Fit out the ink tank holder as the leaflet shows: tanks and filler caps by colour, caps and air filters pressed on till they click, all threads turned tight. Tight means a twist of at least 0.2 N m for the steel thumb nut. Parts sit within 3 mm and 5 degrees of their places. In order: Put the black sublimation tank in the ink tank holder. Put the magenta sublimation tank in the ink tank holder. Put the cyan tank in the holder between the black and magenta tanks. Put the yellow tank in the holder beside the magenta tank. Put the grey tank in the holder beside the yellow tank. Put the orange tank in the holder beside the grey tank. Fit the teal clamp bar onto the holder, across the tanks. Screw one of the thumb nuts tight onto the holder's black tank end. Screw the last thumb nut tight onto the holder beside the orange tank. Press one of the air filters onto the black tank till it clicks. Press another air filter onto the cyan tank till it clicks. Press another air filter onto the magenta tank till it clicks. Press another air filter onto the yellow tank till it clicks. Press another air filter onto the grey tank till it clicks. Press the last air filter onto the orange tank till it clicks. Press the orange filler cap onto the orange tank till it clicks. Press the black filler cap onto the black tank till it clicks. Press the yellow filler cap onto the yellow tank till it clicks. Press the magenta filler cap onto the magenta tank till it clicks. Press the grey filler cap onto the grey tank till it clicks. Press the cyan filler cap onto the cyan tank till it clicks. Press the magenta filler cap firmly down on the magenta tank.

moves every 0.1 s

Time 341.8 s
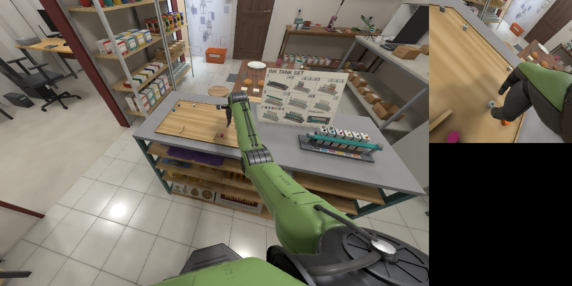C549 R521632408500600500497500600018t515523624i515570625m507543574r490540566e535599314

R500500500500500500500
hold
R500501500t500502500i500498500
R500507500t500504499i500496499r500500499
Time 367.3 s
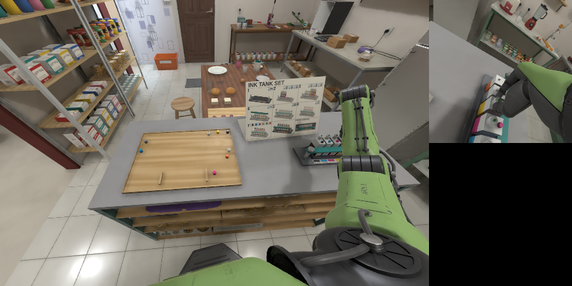C549 R650616362501600499600499490003t516533624i518558626m506545562r490543556e599585296

hold
Rt502515495i500485494
R499498500t501505498i497495498
R500500500t500499500i498501500
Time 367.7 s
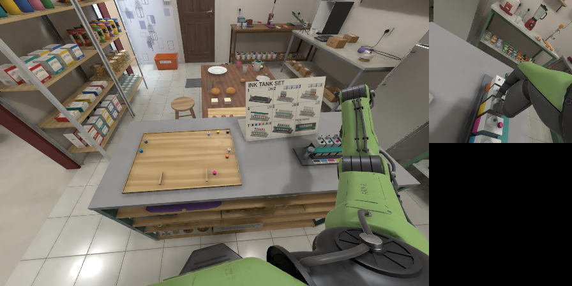C549 R650616362502600500600498490004t514532624i518558625m506545562r490543556e599585296

Rt501498500i500503500
R499500500t501497500i500504500
Rt501496500i500504500
R499498500i498505500m500499505r500498504
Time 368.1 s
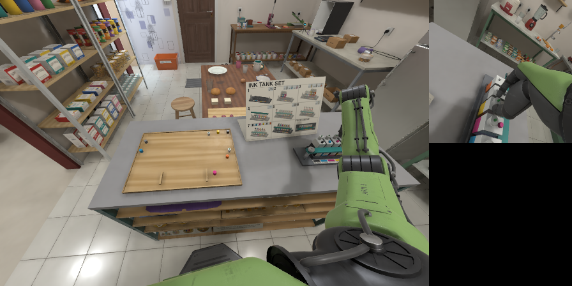C549 R650616362502600500600498491010t515528624i518563626m506545563r490543556e599585296

R500486499t500499500m500499506r500499505
R497473500500498500500t500497500i498505500m500501507r500499505
R480470505497488499500t500496500i499505500m500501504r500499506
R460477511494478498500i499504500m500501503r500499505
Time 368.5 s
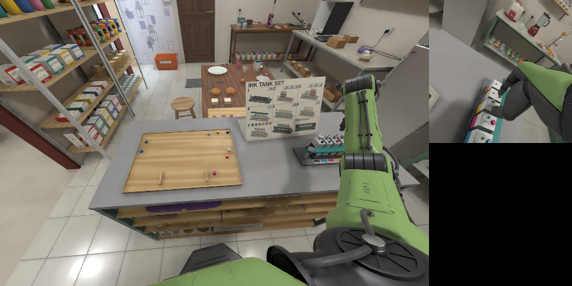C549 R644606364503600498600497502017t515525624i516569626m506545570r490541563e599583297

R444487515492473497500m500500502r500499504
R438495515492471498500m500500502
R435501514493471498500
R434505512495472499500m500500502
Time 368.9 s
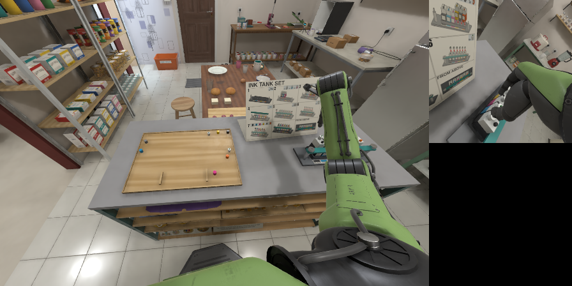C549 R619604369510599490590496543018t515524624i515570626m506545572r490540566e593591298

R434509509496473499500
R433512508496473500500m500499501
R434514505497474501500m500499501
R434515503498475501500
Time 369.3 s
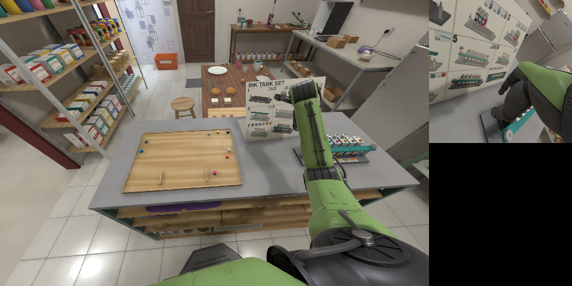C549 R592609371514598490568498574018t515524624i515570626m507544574r490540566e583601298

R434515500499476502500
R434515497499478504500
R434514495499479505500
R434515494499479505500
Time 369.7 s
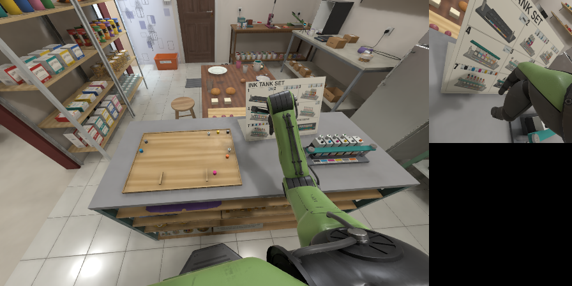C549 R565615370513599493540501592018t515524624i515570626m507544574r490540566e570612297

R434514492500480506500
R435514490500480506500
R436514488501480506500
R437515487501481507500
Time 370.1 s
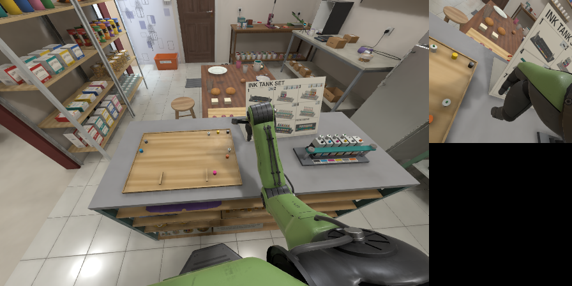C549 R538621366506600497512502599018t515524624i515570626m507544574r490540566e553620293

R440514486502482507500
R447515487502482505500
R467521492502488503500
R487525497
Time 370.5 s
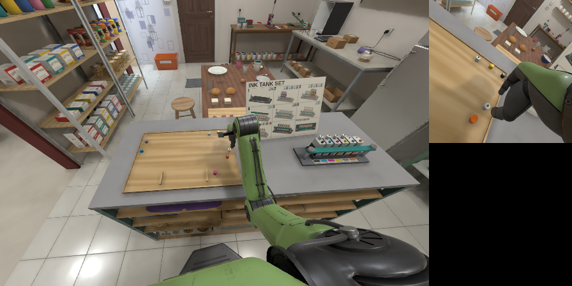C549 R521627362501600500492500600018t515524624i515570626m507544574r490540566e540627285

R498518499
hold
R499500500
hold
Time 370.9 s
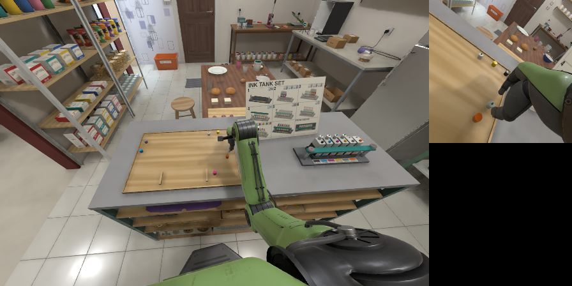C549 R520632361500600500491500600018t515524624i515570626m507544574r490540566e539628282

R499501500i500499500
R499508501t500504499i500495499m500500499r500500499
R499516501t500503500i500496500m499500500r500500501
R499518500500499500500t500510500i501489500m500500501
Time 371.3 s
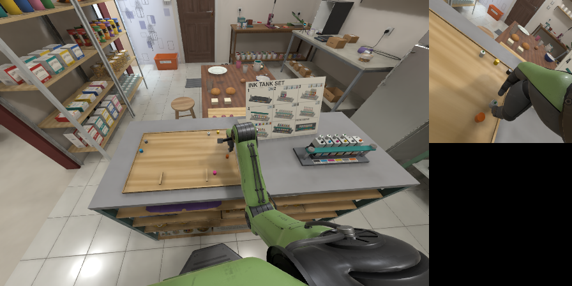C549 R520636362500600500491500600013t516527624i515566625m506543574r490540566e539629281

R499516500t500509501m500500501r500500501
R499510500t499508501i500494500
Rt500499500
Rt500503498i500495498m500500499r500500499
